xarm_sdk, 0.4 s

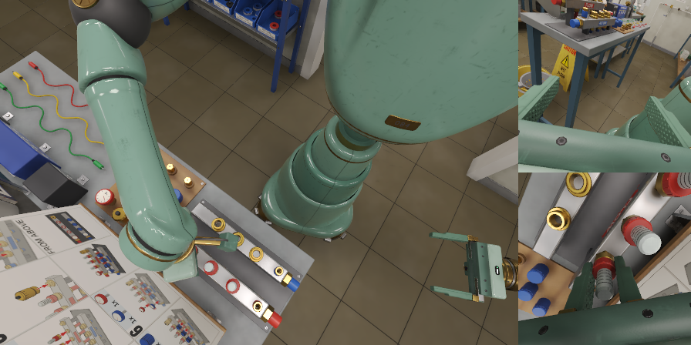R 460 -329 122, 1 -1 -100, 89 47 0, 26. L 327 214 54, 7 -97 -21, -99 -8 6, 110. Base. Camera 485 -210 673, -38 -5 -92, -26 96 6
right.set_servo_cartesian([459.9, -329.1, 122.5, 179.9, 0.6, 117.7])
right.set_gripper_position(199)
left.set_servo_cartesian([326.7, 214.4, 54.2, 163.9, -77.1, -69.7])
left.set_gripper_position(850)
base.move(0.0, 0.0, 0.0)

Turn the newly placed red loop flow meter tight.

right.set_servo_cartesian([458.7, -327.6, 122.9, 179.4, -0.3, 85.6])
right.set_gripper_position(276)
left.set_servo_cartesian([326.4, 214.6, 54.2, 164.1, -77.1, -69.8])
